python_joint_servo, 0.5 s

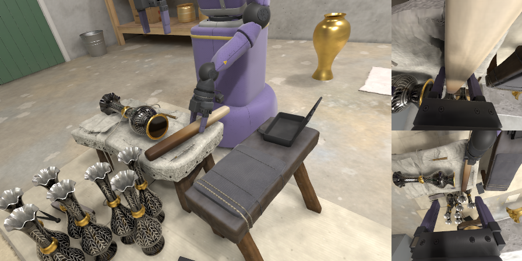R joints 102 10 -84 85 -99 93 -106, 432 30 589, 0 0 -100, 0 100 0, 68. L joints 31 11 -37 60 5 -38 23, 406 98 275, 41 -10 -91, 22 98 0, 39. Torso joints 21. Camera 880 514 699, -61 -55 -57, -59 80 -13
right.servo_j([1.783, 0.181, -1.473, 1.488, -1.734, 1.621, -1.847])
right.gripper.move(0.068)
left.servo_j([0.535, 0.189, -0.644, 1.043, 0.090, -0.662, 0.398])
left.gripper.move(0.039)
torso.move(0.021)

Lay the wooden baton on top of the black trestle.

right.servo_j([1.783, 0.182, -1.473, 1.489, -1.735, 1.621, -1.846])
left.servo_j([0.444, 0.305, -0.610, 1.519, 0.116, -0.996, 0.415])
left.gripper.move(0.000)
